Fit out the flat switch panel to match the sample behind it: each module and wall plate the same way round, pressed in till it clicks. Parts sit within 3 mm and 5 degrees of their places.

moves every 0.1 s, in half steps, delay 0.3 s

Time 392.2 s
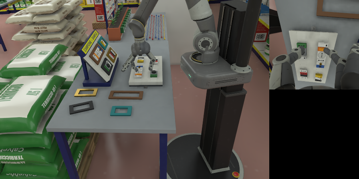C533 R502669565507600499401507511077t500449678i530623659m500549680r470622659e551522537

Rt500487491i500500499m500514491r500499499
hold
Rt500496497
Rt500497497
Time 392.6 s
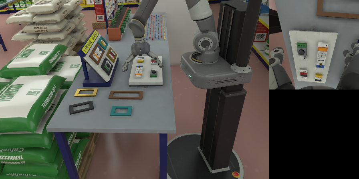C533 R502668565507600499401507511152t500387661i530619660m500610666r470619660e551522537

R496500496t500502502i500495502m500496502r500496502
R481500476t500505504i500498501m500498501r500498501
R463500453t500503503i500497502m500497502r500497502
R446500431500500503500t500504503i500499501r500498501
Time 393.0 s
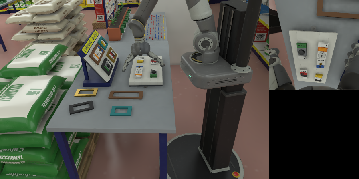C533 R502669565507600499401507511152t500380656i530619660m500618660r470618660e551522537

R432500416501502507500t500501500i500498501r500499501
R428502411501504507500t500500499m500499500
R430506410501502507500t500499499
R435522416500502508500
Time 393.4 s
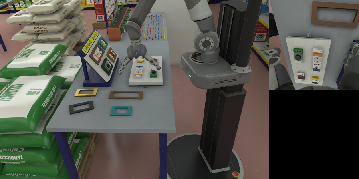C533 R494668556506600499401506511152t500384660i530615662m500615662r470615662e548522534

R443536428498502507500
R465546458
R488548487500500503500
R500530500
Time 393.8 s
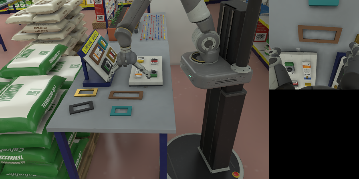C533 R479671536501600500401501513152t500384659i530614663m500614662r470615663e540525527

hold
hold
R501500501
hold
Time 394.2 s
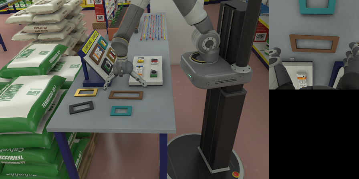C533 R474680530500600501401500514152t500384659i530614663m500614662r470615663e532530525

hold
R499522499
R499544499
R497548500
